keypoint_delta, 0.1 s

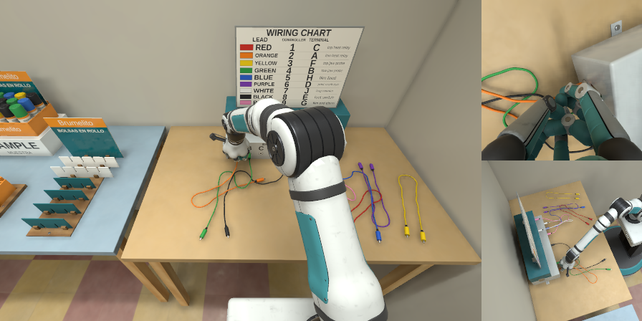R -15 672 675, 1 97 26, 97 -8 24, 15, tips 0 24 107, 9 -5 145, 5 11 145, 5 -9 126, 23 9 80. Base. Head 0 45. Camera 1557, 0 71 71, 100 0 0

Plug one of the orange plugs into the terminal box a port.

R500500501489500500510499505t500504493i507508503m509496502r507493489l497498512
